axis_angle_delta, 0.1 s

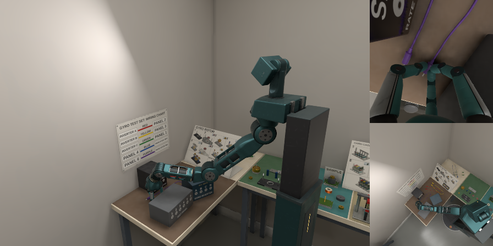R 536 357 14, 1 0 -100, -100 -9 -1, 4, tips 0 -18 150, 6 3 148, -5 3 148. Base. Camera -456 961 867, 72 -62 -31, -67 -75 -4

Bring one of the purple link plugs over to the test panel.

position: 0.0 0.0 0.2; rotation: -0.46 0.89 -0.05 0.1; gripper: 2.7; thumb: 0.0 2.9 -1.8; index: -2.8 -1.6 -2.7; middle: 2.9 -1.6 -2.8
